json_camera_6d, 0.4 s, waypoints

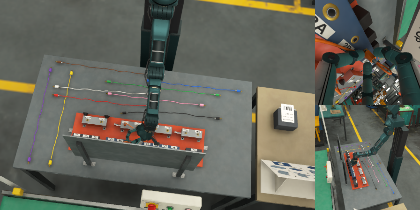R -143 203 1890, -68 54 50, -61 -3 -79, 23, tips 0 -15 150, 19 11 153, -19 11 153. Base. Camera 1927, 6 -38 -92
{"arm": {"position": [-0.143, 0.203, 1.890], "rotation": [0.413, 0.840, -0.352, -0.610, -0.032, -0.792], "gripper": 0.023, "thumb": [0.000, -0.015, 0.150], "index": [0.019, 0.011, 0.153], "middle": [-0.019, 0.011, 0.153]}, "base": [0.000, 0.000, 0.000]}

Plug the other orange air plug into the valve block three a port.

{"arm": {"position": [-0.144, 0.203, 1.889], "rotation": [0.411, 0.845, -0.343, -0.676, 0.030, -0.736], "gripper": 0.031, "thumb": [0.000, -0.031, 0.155], "index": [0.018, 0.011, 0.153], "middle": [-0.018, 0.011, 0.153]}, "base": [0.000, 0.000, 0.000]}
